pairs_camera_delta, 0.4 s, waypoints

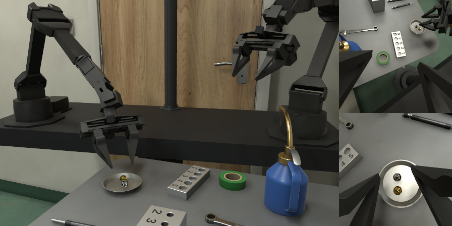R -109 110 648, 29 88 -38, -90 11 -42, 45. L 178 -89 660, -51 85 -14, -58 -22 78, 66. Camera 333, 0 -97 -25

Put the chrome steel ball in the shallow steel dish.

R: position x=-17 y=-61 z=+19 rotation rx=-0.4 ry=+0.1 rz=-0.5 grip=+21 | L: position x=+0 y=+0 z=+0
